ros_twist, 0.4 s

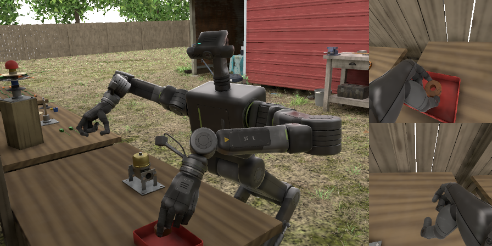R 482 -263 998, 27 38 -88, 82 -58 0, 24, tips 17 20 106, 16 74 107, 6 43 74, -10 40 66, -21 40 59. L 618 262 917, 17 -30 -94, -86 -50 0, 23, tips 15 -20 124, 15 -70 125, 7 -45 63, -10 -43 56, -22 -42 51. Base. Camera 1068 800 1378, -68 -68 -28, -70 71 -4

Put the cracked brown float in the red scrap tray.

right_twist: {linear: {x: 0.000, y: 0.000, z: 0.000}, angular: {x: 0.00, y: 0.00, z: 0.00}}
right_gripper: {position: 0.024}
right_thumb: {thumb_x: 0.000, thumb_y: 0.000, thumb_z: 0.000}
right_index: {index_x: 0.000, index_y: 0.000, index_z: 0.000}
right_middle: {middle_x: 0.000, middle_y: 0.000, middle_z: 0.000}
right_ring: {ring_x: 0.000, ring_y: 0.000, ring_z: 0.000}
right_little: {little_x: 0.000, little_y: 0.000, little_z: 0.000}
left_twist: {linear: {x: 0.000, y: 0.001, z: -0.067}, angular: {x: 0.01, y: 0.01, z: -0.01}}
left_gripper: {position: 0.008}
left_thumb: {thumb_x: -0.001, thumb_y: 0.015, thumb_z: 0.003}
left_index: {index_x: -0.002, index_y: -0.014, index_z: 0.004}
left_middle: {middle_x: 0.000, middle_y: 0.000, middle_z: 0.000}
left_ring: {ring_x: 0.000, ring_y: 0.000, ring_z: 0.000}
left_little: {little_x: 0.000, little_y: 0.000, little_z: 0.000}
cmd_vel: {linear: {x: 0.000, y: 0.000}, angular: {z: 0.000}}
